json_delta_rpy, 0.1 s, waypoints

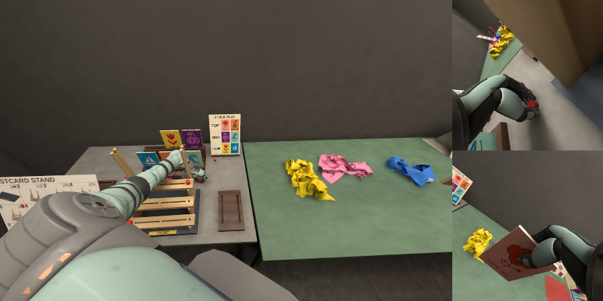R 451 -329 580, 16 5 -99, 95 25 17, 3, tips 13 31 105, 21 46 106, 6 47 106. L 434 401 15, 0 0 -100, -50 86 1, 13, tips 13 -24 105, 20 -50 106, 5 -50 106. Base. Head 28 44. Camera 69 38 746, 63 34 -70, 47 -88 0

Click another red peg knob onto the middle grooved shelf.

{"right": {"position": {"x": 0.0, "y": 0.0, "z": 0.2}, "rotation": {"roll": 0.4, "pitch": 0.0, "yaw": 0.0}, "grip": 0.01, "thumb": {"thumb_x": 0.4, "thumb_y": 4.3, "thumb_z": -1.1}, "index": {"index_x": -0.6, "index_y": -2.3, "index_z": -0.7}, "middle": {"middle_x": -0.2, "middle_y": -1.8, "middle_z": -0.7}}, "left": {"position": {"x": 0.6, "y": -0.2, "z": 4.9}, "rotation": {"roll": -0.4, "pitch": 0.0, "yaw": 0.1}, "grip": 0.00, "thumb": {"thumb_x": 0.0, "thumb_y": -7.6, "thumb_z": -2.0}, "index": {"index_x": -1.0, "index_y": 4.8, "index_z": -1.1}, "middle": {"middle_x": 0.0, "middle_y": 1.5, "middle_z": -1.5}}, "base": {"forward": 0.2, "left": 0.2, "turn_left": -0.1}, "head": {"pan": -0.1, "tilt": 0.0}}
